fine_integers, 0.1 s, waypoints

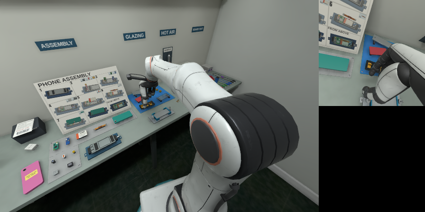R 590 67 123, -15 15 -98, 99 -2 -15, 22, tips 21 33 177, 22 92 178, 9 61 105, -14 57 94, -30 56 85. Camera 22 132 580, 73 -22 -65, -29 -96 0
58975,6660,12264,-21003,-20351,5,2210,2099,3320,17665,2176,9169,17831,871,6149,10503,-1370,5689,9414,-3031,5586,8467

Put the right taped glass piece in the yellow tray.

61081,4981,11764,-20993,-20348,-48,1186,2099,3947,17669,2176,8669,17831,858,6171,10517,-1372,5690,9400,-3007,5590,8456
